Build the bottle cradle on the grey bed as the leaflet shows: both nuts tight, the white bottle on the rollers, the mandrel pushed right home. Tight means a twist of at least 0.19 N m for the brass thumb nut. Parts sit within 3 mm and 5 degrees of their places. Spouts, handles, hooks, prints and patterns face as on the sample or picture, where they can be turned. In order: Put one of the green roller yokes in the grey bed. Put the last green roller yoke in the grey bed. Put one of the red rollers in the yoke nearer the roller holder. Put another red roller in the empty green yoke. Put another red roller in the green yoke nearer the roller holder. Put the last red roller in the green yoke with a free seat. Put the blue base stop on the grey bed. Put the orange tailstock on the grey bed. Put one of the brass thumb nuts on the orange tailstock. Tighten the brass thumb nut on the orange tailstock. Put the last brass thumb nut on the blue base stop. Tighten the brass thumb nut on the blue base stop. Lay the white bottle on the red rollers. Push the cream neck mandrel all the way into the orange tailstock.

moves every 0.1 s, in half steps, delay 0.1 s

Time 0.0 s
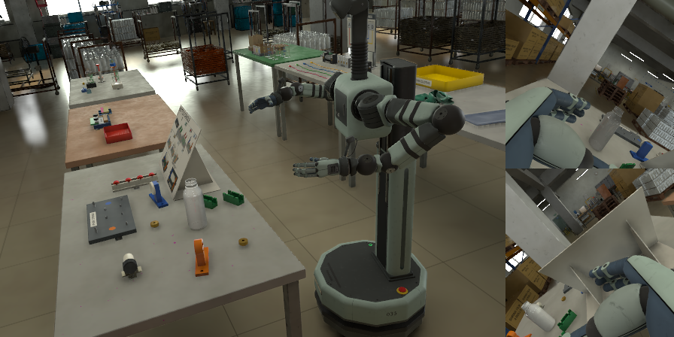C523 R498632728486504401401510514081t513490603i518589604m503590605r489590602e590645804 L530646589423507563563510577081t513510603i518411604m503411605r489410602e637611566

hold
Lm500501500
Li498500500m500516499r500509501
Li496500500m500537488r500536496
Li496500500m501547468r502554473
Li497500500m502536463r502545457
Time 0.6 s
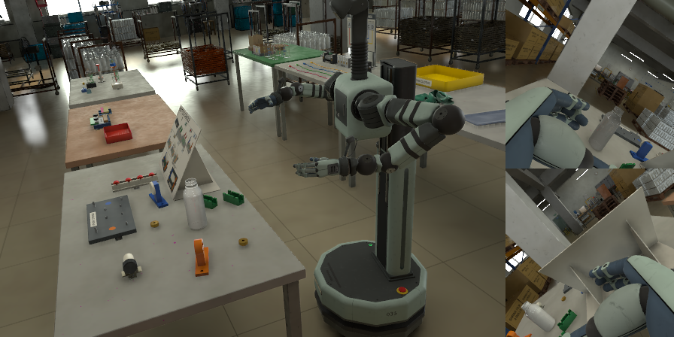C523 R498632728486504401401510514081t513490603i518589604m503590605r489590602e590645804 L530646589423507563563510577074t513510603i515411604m503437600r489433602e637611566

Lm501517472r502522462
Lr501504480
Lm500502494r500501493
Lm500500496r500499495
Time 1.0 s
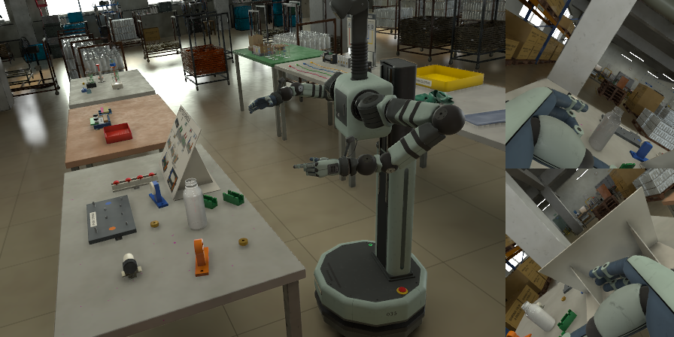C523 R498632728486504401401510514081t513490603i518589604m503590605r489590602e590645804 L530646589423507563563510577061t513510603i513411604m505464566r492467560e637611566

R500500506504500501500 L492502502497500499500t500497501i500503501
R498498513511500501500 L482506508494500494500t500493501i500507501
R496498527521498500500 L459512515489500487500t500490501i500510501
R493498542532498502500 L436518523485500480500t500489500i500510500
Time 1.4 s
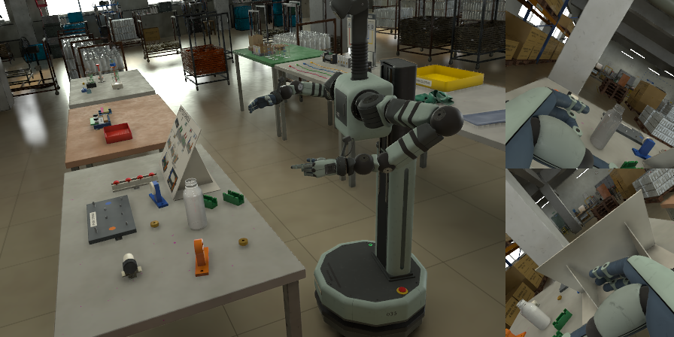C523 R497632730487510401401509514081t513490603i518589604m503590605r489590602e590644804 L527648590423512563564510576054t513506604i513417605m505463562r491466556e636612565

R488498554543498503500 L419522530479500473500t500489500i500510500
R485498564551498502500 L411526535475498468500t500490500i500506500
R486498568554498504500 L405528537472498467500t500495500i500506500
R487498565554498506500 L407526538472498467500i500502500
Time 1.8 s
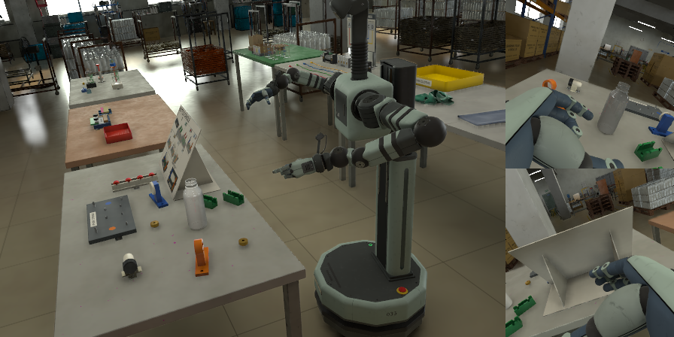C523 R494633743488542410401501514081t513490603i518589604m503590605r489590602e587636806 L508654597429538559566508575035t513493605i513427605m505463562r491466556e621616558

R489498563552498506500 L414526540472498467500t501486499i501515499m501500498r500500499
R489498558549498507500 L421526540474498466500t500499500i500502500m501500500r501500500
R489498556547498508500 L424526544474500464500t500489499i500511499m500500499r500500499e330490521
R489500558549498507500 L426530549469500462500t499505500i499494500m500500501r500500501e315466551
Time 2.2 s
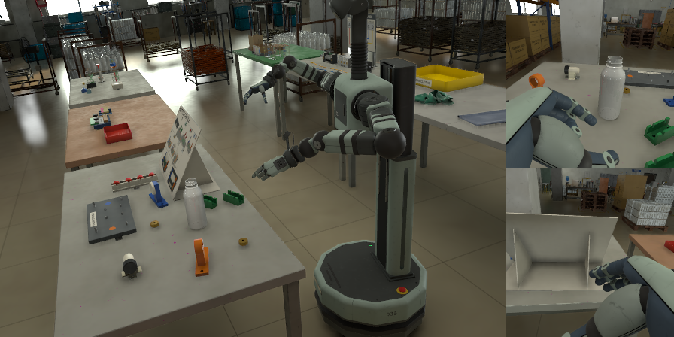C523 R491634757486572432401491511081t513490603i518589604m503590605r489590602e582628808 L489661606441565548567506574024t513486604i514436605m506463562r492466555e591621555

R489500563552498511500 L425534554464500459500e315458583
R489502564554498512500 L429538559462498455500e324456614
R489502564554498512500 L439542564464498455500e348450635
R491502564553498514500 L449544565467500456500e380454644
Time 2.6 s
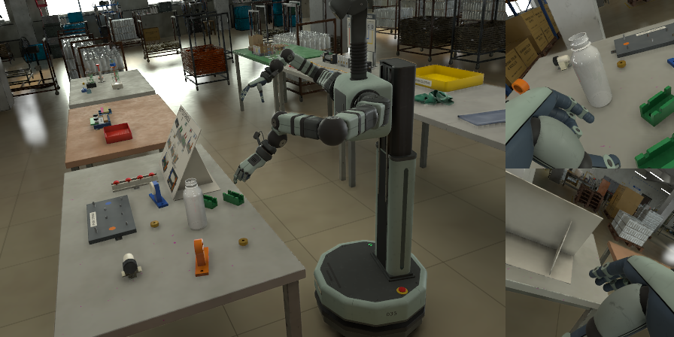C523 R488635772480591465402480504081t513490603i518589604m503590605r489590602e578623808 L473669617466590528569504572030t512490604i513431605m505463562r492466556e552613571

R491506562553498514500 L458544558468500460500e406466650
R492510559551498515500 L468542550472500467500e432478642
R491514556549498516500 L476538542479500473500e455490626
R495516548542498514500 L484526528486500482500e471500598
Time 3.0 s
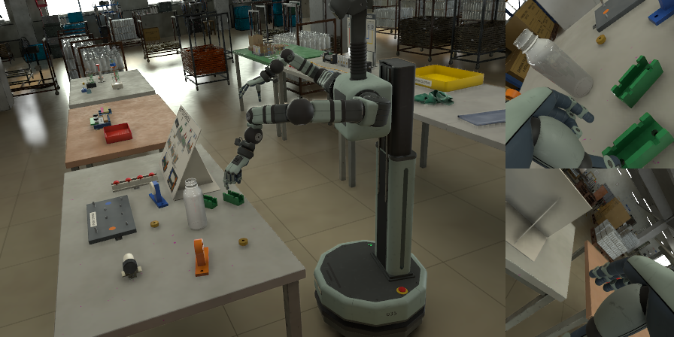C523 R485637788469595502405469492081t513490603i518589604m503590605r489590602e579624808 L465679628493600506569501572031t512490604i513431605m505463562r492466556e531605602

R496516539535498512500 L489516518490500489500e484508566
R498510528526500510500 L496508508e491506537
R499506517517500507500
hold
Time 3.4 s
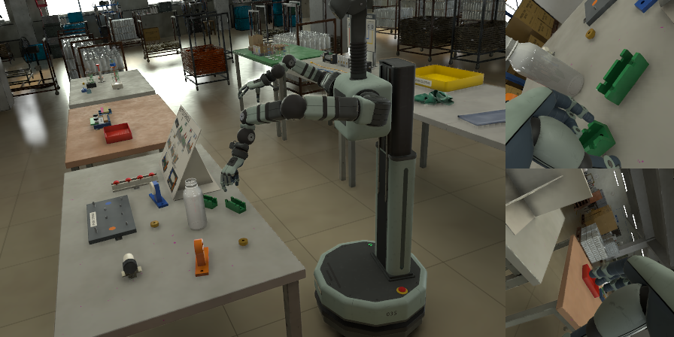C523 R483641797461589524408465483081t513490603i518589604m503590605r489590602e583628808 L462682632500600500569500572031t512490604i513431605m505463562r492466556e527605617

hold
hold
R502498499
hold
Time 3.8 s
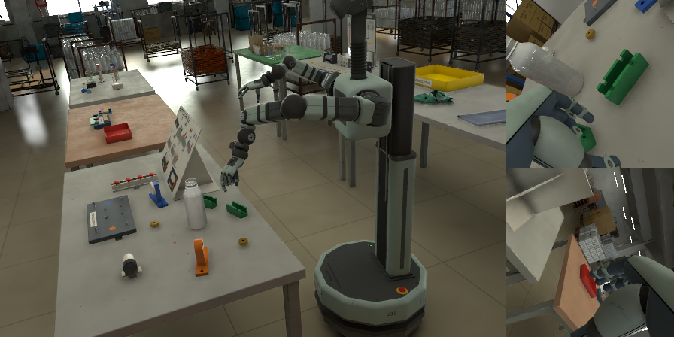C523 R483641798461589525408464482081t513490603i518589604m503590605r489590602e584629808 L462682632500600500569500572031t512490604i513431605m505463562r492466556e527605617

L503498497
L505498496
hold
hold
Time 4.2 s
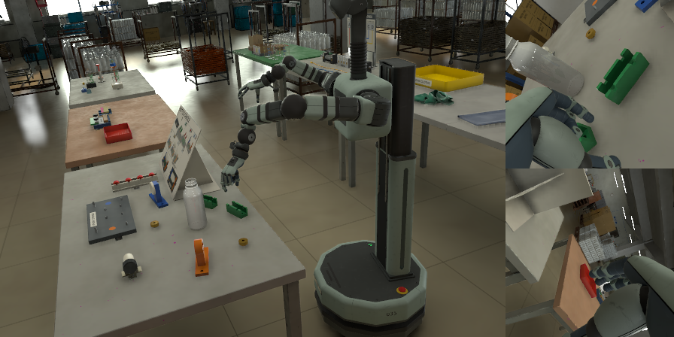C523 R483641798461589525408464482081t513490603i518589604m503590605r489590602e584629808 L463682631500600500569500572031t512490604i513431605m505463562r492466556e527605617

hold
L503494491497500499500
L505492477494502496500e504486501
L508490460491506492500e507476496
L512488446488508489500e508472493
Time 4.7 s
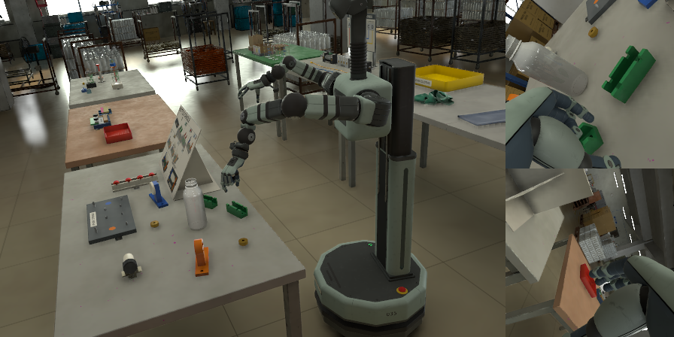C523 R483641798461589525408464482081t513490603i518589604m503590605r489590602e584629808 L463681628502600497570500571031t512490604i513431605m505463562r492466556e527604616

L514494432487508487500e506480487
L514500426485508486500e505494482
L513508435486506488500
L511510448488506489500
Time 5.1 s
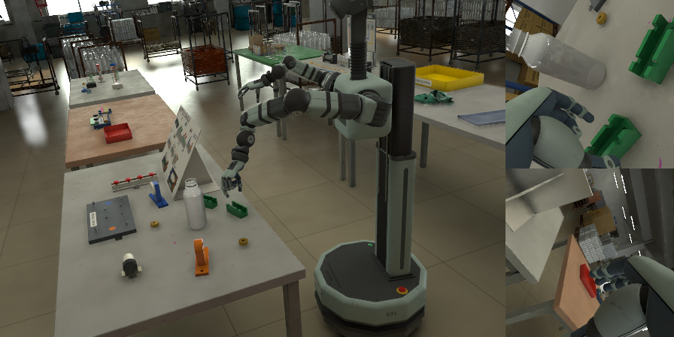C523 R483641798461588525408464482081t513490603i518589604m503590605r489590602e584629808 L466680613512598486574500567031t512490604i513431605m505463562r492466556e529599613

L508510466493504492500
L506508479497502497500
L503504491
hold
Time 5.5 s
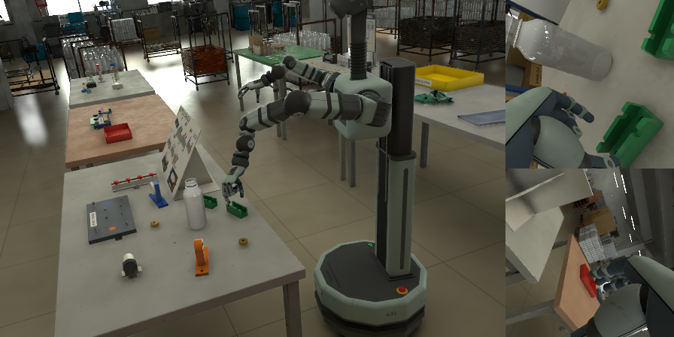C523 R483641798461589525408464482081t513490603i518589604m503590605r489590602e584629808 L467683607516597481576500565031t512490604i513431605m505463562r492466556e529600611

L502498499500500500500
hold
L502500499
L503506497
L503514497
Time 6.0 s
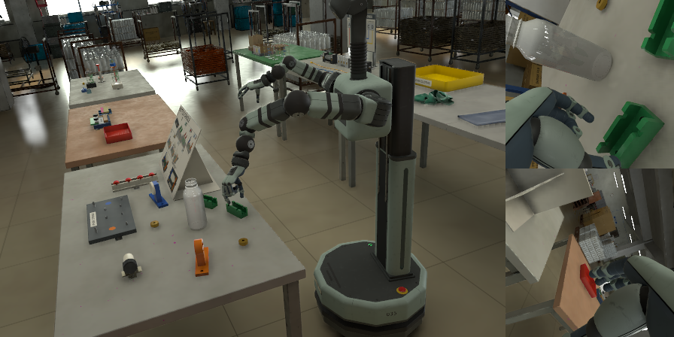C523 R483641798461589525408464482081t513490603i518589604m503590605r489590602e584629808 L467683607516597481576500565031t512490604i513431605m505463562r492466556e529600611

L504526499
L502534499
L502534499
L502528499
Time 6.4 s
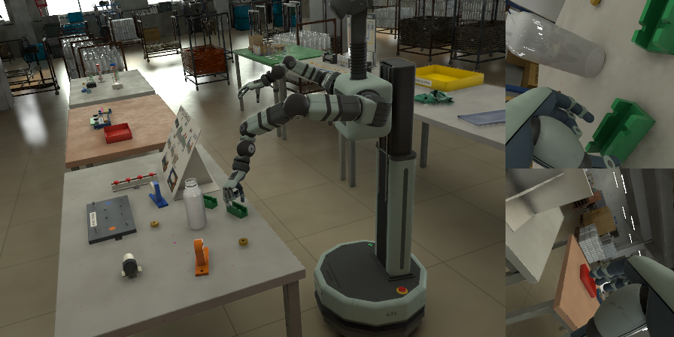C523 R483641798461589525408464482081t513490603i518589604m503590605r489590602e584629808 L467688606516597481576500565031t512490604i513431605m505463562r492466556e528604611

L504518499
L503510497
hold
L502500499
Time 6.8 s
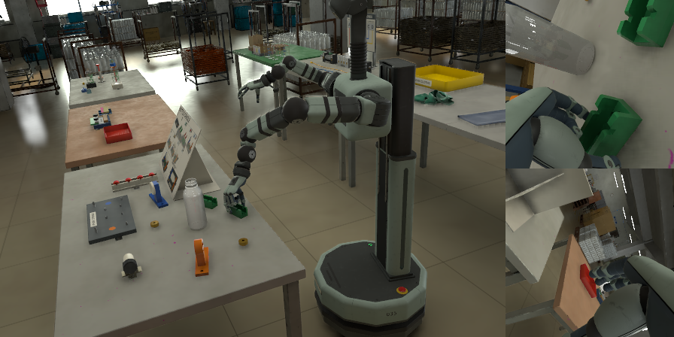C523 R483641798461589525408464482081t513490603i518589604m503590605r489590602e584629808 L467693607516597481576500565031t512490604i513431605m505463562r492466556e528607612

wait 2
Lt500497500i500502500
Lt500494500i500506500
Lt500491500i500509500
Lt500489500i500511500
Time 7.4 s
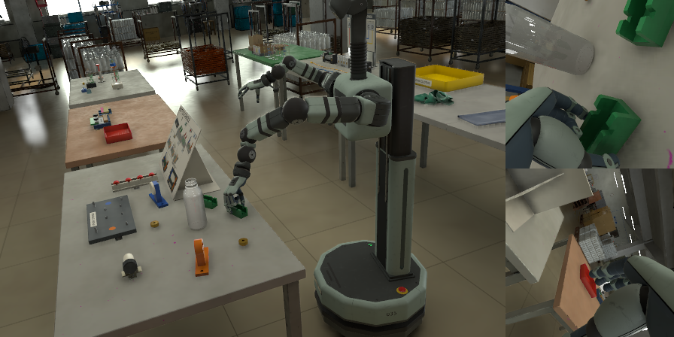C523 R483641798461589525408464482081t513490603i518589604m503590605r489590602e584629808 L467693607516597481576500565025t512487604i513434605m505463562r492466556e528607612

Lt500489500i500511500
Lt501500500i500502500r500500499
Lt501495499i501505499m500500499
Lt501489497i502511497m500500497r500500497
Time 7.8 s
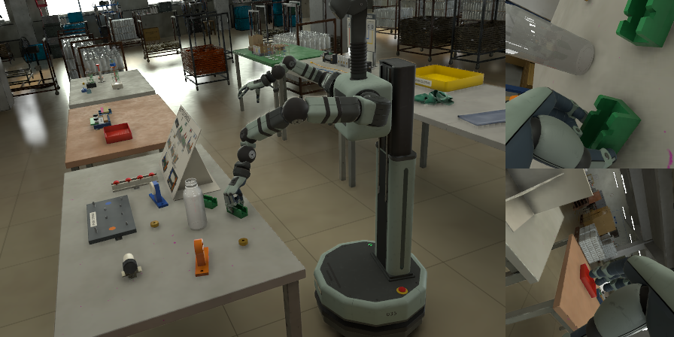C523 R483641798461589525408464482081t513490603i518589604m503590605r489590602e584629808 L467693607516597481576500565019t512483605i512439606m505463562r492466556e528607612

Lt501485496i502514496
Lm500500497
Lt501483496i502516496m500500497r500500498
Lr500500498
Lm500500497r500500498
Lr500500498
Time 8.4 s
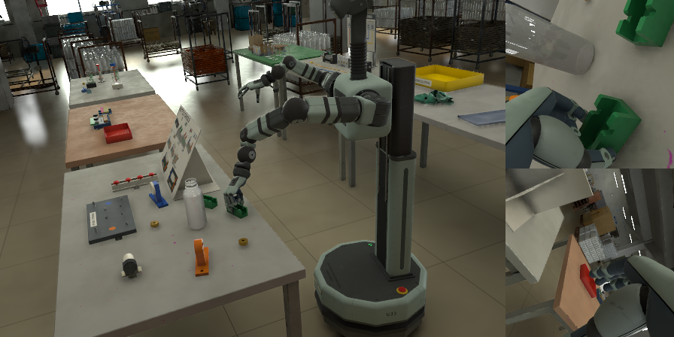C523 R483641798461589525408464482081t513490603i518589604m503590605r489590602e584629808 L467693607516597481576500565017t512482604i513440605m505463557r492466552e528607612

L504492501500502500500
L506482504500504500500m500500498r500500498
L509466514500514500500
L515452527500524500500
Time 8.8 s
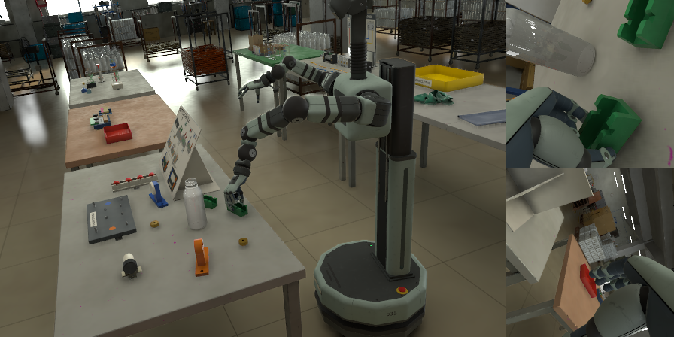C523 R482641798461589525408464482081t513490603i518589604m503590605r489590602e584629808 L468691608516597481578500563017t512481604i513440605m505463555r492466550e528605611

L520438542500536500500m500499498r500499498
L526430555500548500500
L530428560500554500500e534442468
L531428564500556500500
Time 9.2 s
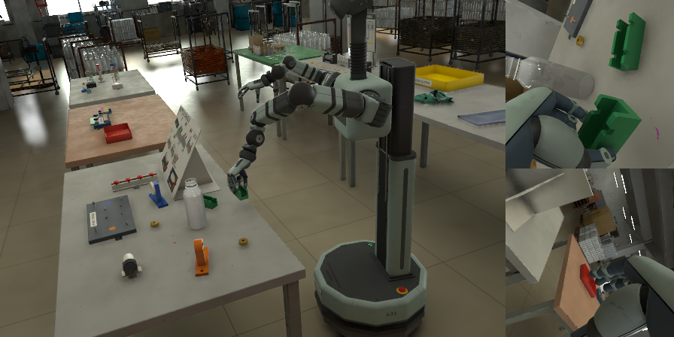C523 R483641798461589525408464482081t513490603i518589604m503590605r489590602e584629808 L472677618509597477593500536018t512481604i513440605m505462553r492465548e533593607

L530428562500556500500r500499499
L530428562500556500500
L531426564502556499500
L533428563502556499500
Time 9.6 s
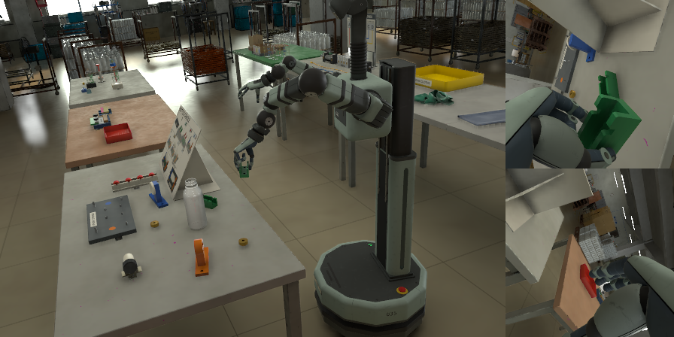C523 R483641798461589525408464482081t513490603i518589604m503590605r489590602e584629808 L478662632499597475600500493018t512481604i513440605m505462553r492464547e542581600

L530428562500556500500
L530426562500556500500e529480480
L530428562502556499500
L530428562500556500500
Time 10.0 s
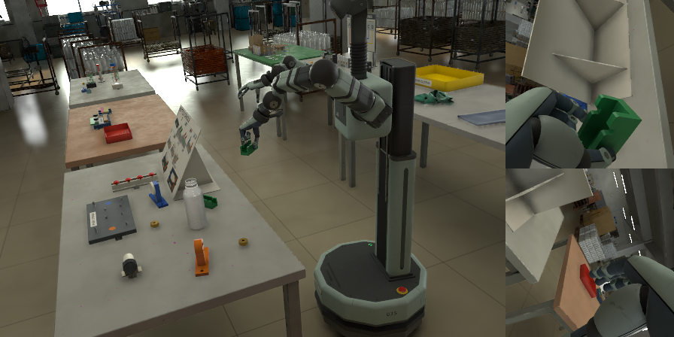C523 R483641798461589525408464482081t513490603i518589604m503590605r489590602e584629808 L484646646489597478588499452018t512481604i513440605m505462552r492464547e550574595

L532428561499556498500
L530426562499556498500
L530428560502556499500
L530428560502556499500
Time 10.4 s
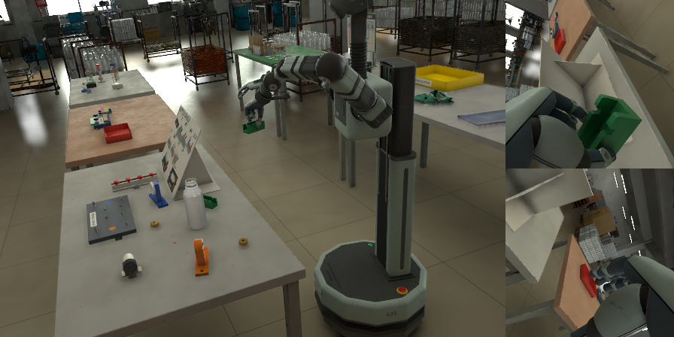C523 R483641798461589525408464482081t513490603i518589604m503590605r489590602e584629808 L490630661481597484559499420018t512481604i513440605m505462553r492464547e555570595

L530428560500556500500
L530428562500556500500
L530430562500556500500
L530430560502556499500
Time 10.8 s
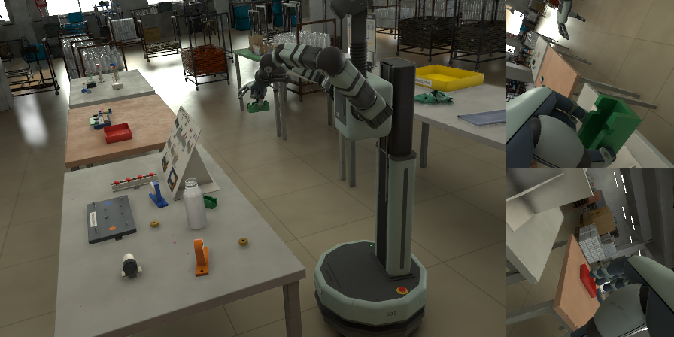C523 R483641798461589525408464482081t513490603i518589604m503590605r489590602e584629808 L496614675477597494520499402018t512481604i513440605m505462552r492464547e556566599

L527436552502550499500
L522446541500542500500
L517462528500530500500
L512476519500518500500
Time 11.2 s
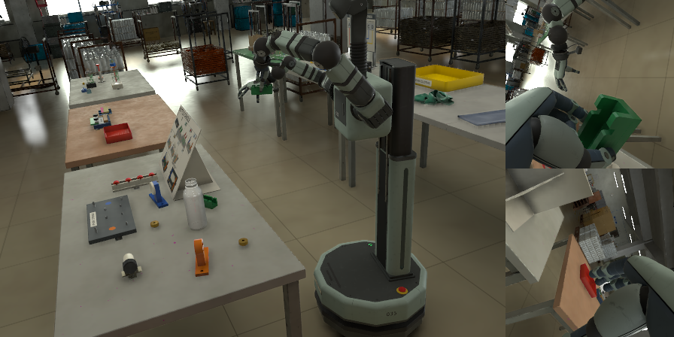C523 R483641798461589525408464482081t513490603i518589604m503590605r489590602e584629808 L500601687477597503484499401018t512481604i513440605m505462552r492464547e555562609

L507488508500508500500
hold
L503500495502500499500
hold
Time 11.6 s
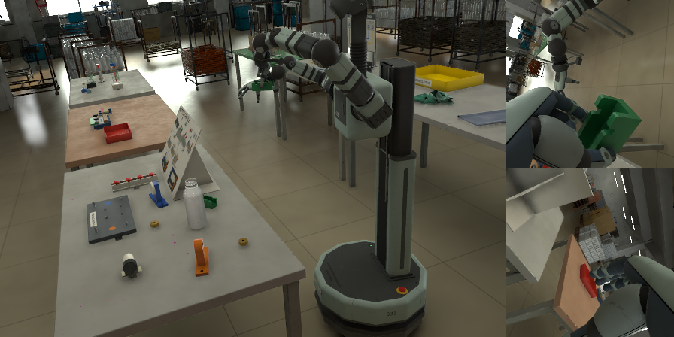C523 R483641798461589525408464482081t513490603i518589604m503590605r489590602e584628808 L501599689477597504478499402018t512481604i513440605m505462552r492464547e555562612

L503498497
hold
B503502496
B509507489
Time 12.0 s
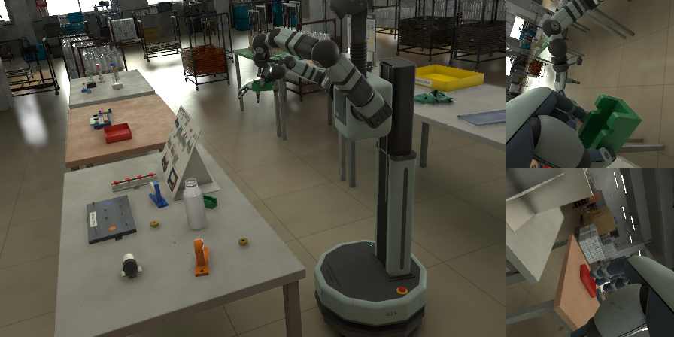C523 R483641798461589525408464482081t513490603i518589604m503590605r489590602e584628808 L501600689477597505478500402018t512481604i513440605m505462552r492464547e554562612

B517512481
B524516474
B530520468
B535524462
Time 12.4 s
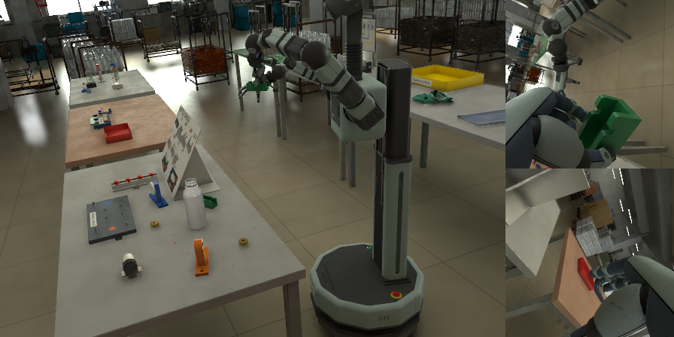C523 R483641799462588527407464488081t513490603i518589604m503590605r489590602e584628804 L495599689478597506472500404018t512481604i513440605m505462552r492464547e544562609

B540527455
B545530449
B550532446
B553534442
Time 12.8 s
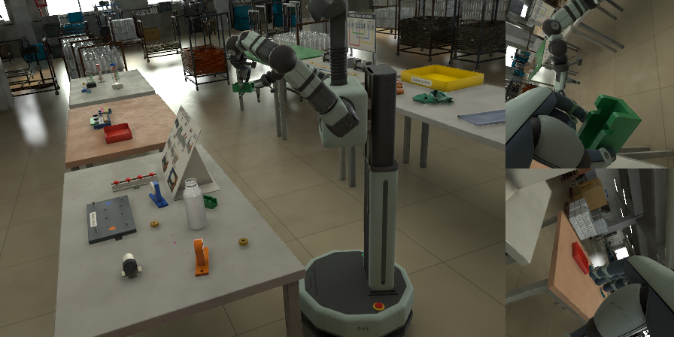C523 R484641802467589533407464502081t513490603i518589604m503590605r489590602e585628792 L479599691479597509459500409018t512481604i513440605m505462552r492464547e519562605

B556536439
B557537437
B558537436
L504498499 B558537436
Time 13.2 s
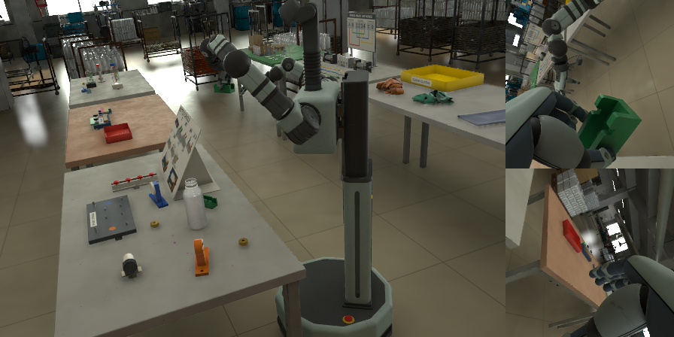C523 R484641805474589538409464519081t513490603i518589604m503590605r489590602e582628777 L459600697481597513442500418018t512481604i513440605m505462552r492464547e483562606

B558537437
B556536439
Lt502484496 B554534441
B550532445
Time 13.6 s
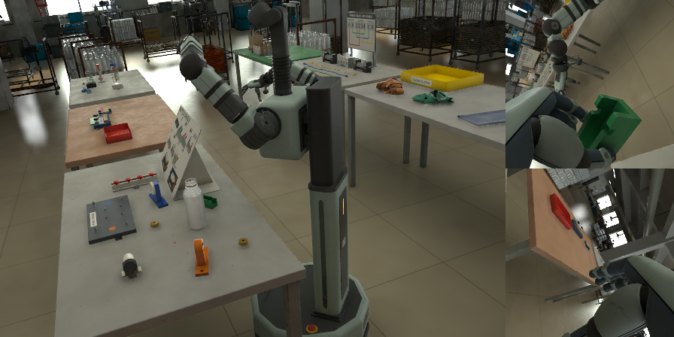C523 R486641809481589543414464537081t513490603i518589604m503590605r489590602e577629762 L441600708484597517427500431018t512481604i513440605m505462552r492464547e446562613

B545530450
B541527455
B536524460
B530520466
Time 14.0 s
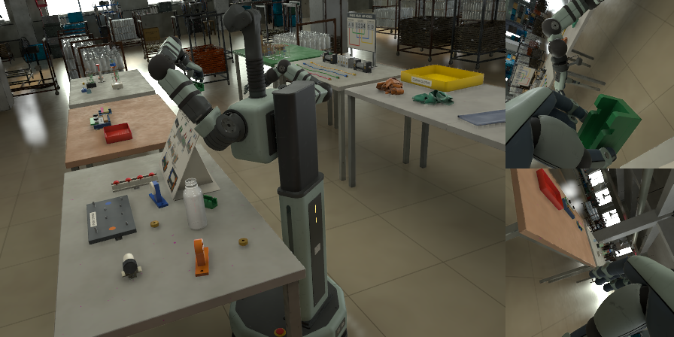C523 R488641811488589545421464549081t513490603i518589604m503590605r489590602e571629751 L428600718487597519418500443018t513481604i513440605m505462552r492464547e418562625

B523516473
B517512481
B511508488
hold
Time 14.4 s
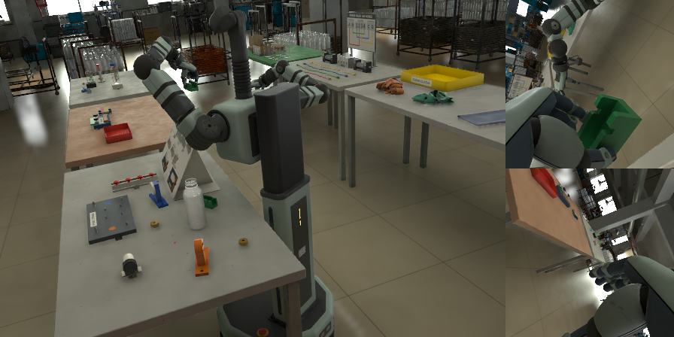C523 R490641812492589546425464555081t513490603i518589604m503590605r489590602e567629745 L423600724488597520414500449018t513481604i513440605m505462552r492464547e403562633

B500501498
B499501499
hold
hold
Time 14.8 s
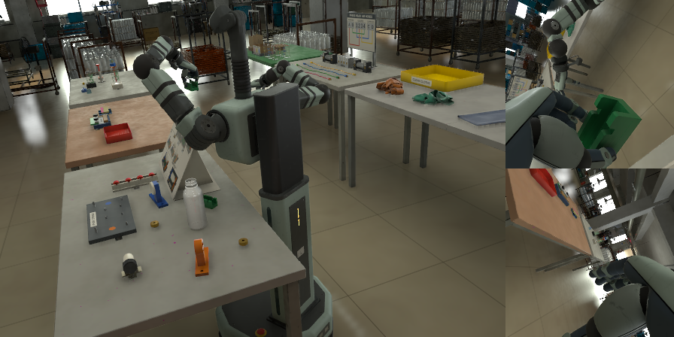C523 R491641812492588546425464556081t513490603i518589604m503590605r489590602e566629744 L423599724488597520413500450018t513481604i513440605m505462552r492464547e402562633

hold
hold
hold
hold
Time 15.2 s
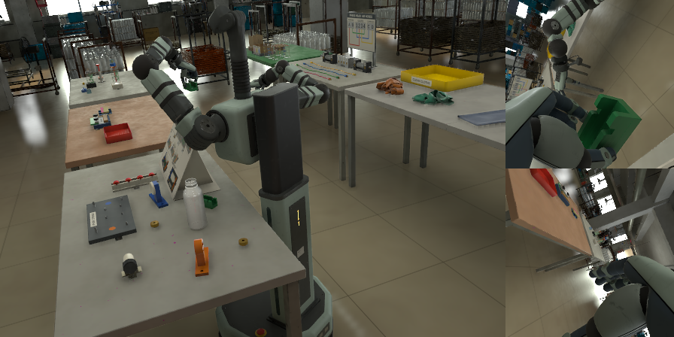C523 R490641812492589546425464556081t513490603i518589604m503590605r489590602e566628744 L422600724488597520414500450018t513481604i513440605m505462552r492464547e402562633

L501498496
hold
hold
hold
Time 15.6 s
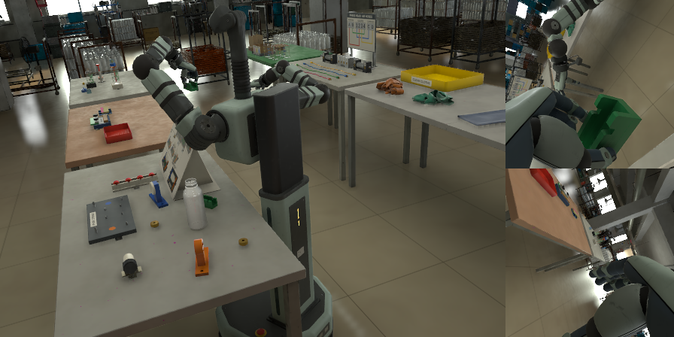C523 R490641812492589546425464556081t513490603i518589604m503590605r489590602e566629744 L422600724488597520414500450018t513481604i513440605m505462552r492464547e402562633

hold
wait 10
B498499499
B493496497
B485492495
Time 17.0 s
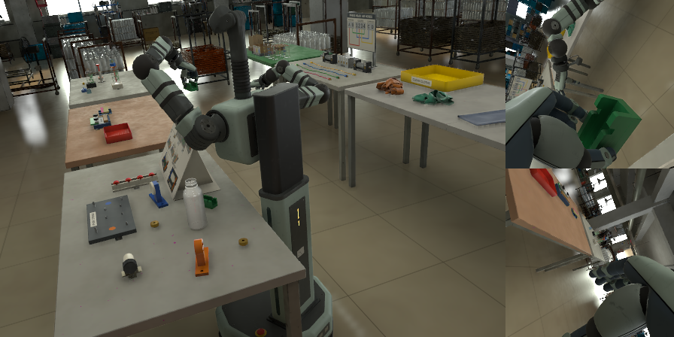C523 R490641812492589546425464556081t513490603i518589604m503590605r489590602e566629744 L423600724488597520413500450018t513481604i513440605m505462552r492464547e402562633

B477488492
B469484489
B462480487
B456477485
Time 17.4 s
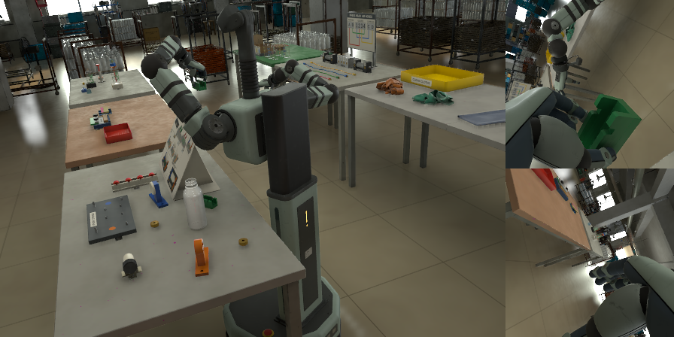C523 R505641809493589546426464557081t513490603i518589604m503590605r489590602e579629739 L435600724489597520412500452018t513481604i513440605m505462552r492464547e412562633

B451475483
B446473481
B443471480
B441470479
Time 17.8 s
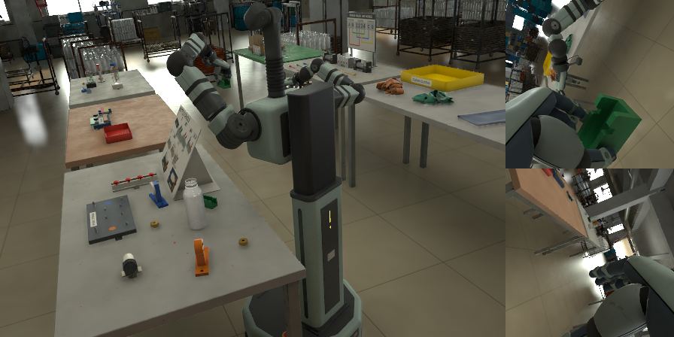C523 R537641803495589546429464561081t513490603i518589604m503590605r489590602e608629729 L463600721490597521410500457018t513481604i513440605m505462552r492464547e435562632

B440469478
B439469478
B440470479
B442471480
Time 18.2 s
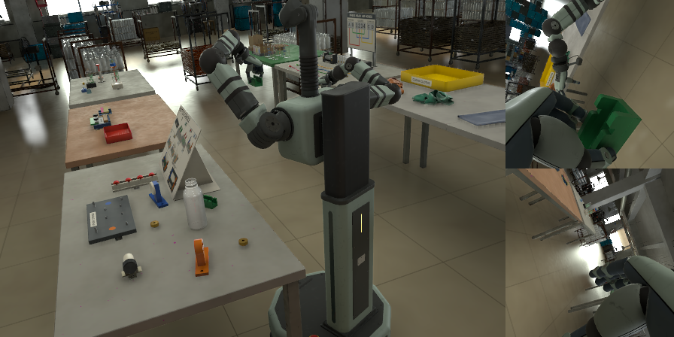C523 R577641792498589546434464566081t513490603i518589604m503590605r489590602e642629714 L498600715491597521407500463018t513481604i513440605m505462552r492464547e464562628

B445472481
B449473482
B454476483
B459479485
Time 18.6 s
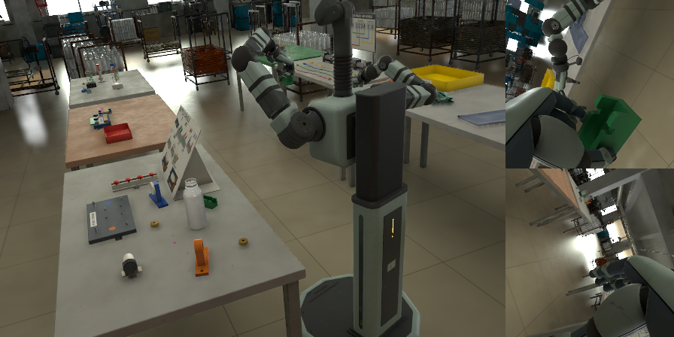C523 R613641780501588547438464569081t513490603i518589604m503590605r489590602e673628699 L529599708492597522405500468018t513481604i513440605m505462552r492464547e490562623

B465483488
B473486491
B481490493
B488494496
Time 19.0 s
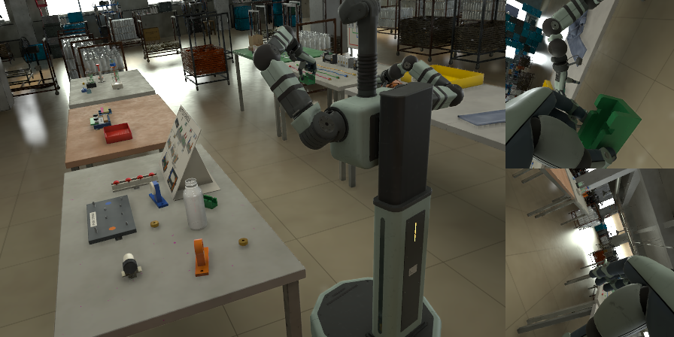C523 R636641771503588547440464572081t513490603i518589604m503590605r489590602e693628688 L549599702493597522404500472018t513481604i513440605m505462552r492464547e506562619

B494497498
B494500497
B485501493
B473501488
